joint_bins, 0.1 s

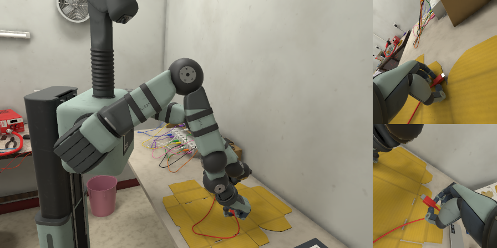R joints 133 -17 -7 118 -26 24 6, 492 -98 116, -4 21 -98, 99 16 -1, 5, tips 15 26 91, 16 50 92, 5 38 54, -8 36 47. L joints 91 -18 8 52 59 -61 115, 492 186 0, 8 9 -99, 77 -64 0, 11, tips 14 -23 90, 15 -56 91, 5 -37 62, -9 -34 55. Torso joints 752. Base. Camera 304 -739 647, 2 94 -33, 100 1 8

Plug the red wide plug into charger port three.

128 128 128 128 128 128 128 0 128 128 128 128 128 128 128 128 128 128 128 128 128 128 128 128 128 128 128 12 128 128 128 128 128 128 128 128 128 128 128 128 128 128 128 128
